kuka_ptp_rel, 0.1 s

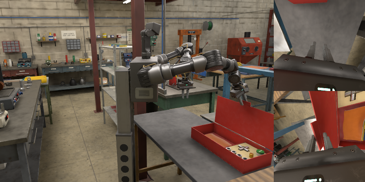R joints 107 12 -116 76 -50 4 42, 706 -78 331, 42 21 -88, -79 -40 -47, 27. L joints 113 31 -115 143 -67 2 -59, 356 217 282, 1 0 -100, -98 -21 -1, 24. Torso joints 872. Base. Camera 148 -1516 773, -11 96 -25, 99 10 -3

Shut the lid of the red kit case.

R: PTP_REL {A1 0.75, A2 1.14, A3 -0.99, A4 3.12, A5 1.13, A6 -1.33, A7 1.49}
R: GRIP(26.2)
L: PTP_REL {A1 -0.09, A2 -0.02, A3 -0.04, A4 0.00, A5 0.00, A6 -0.12, A7 0.01}
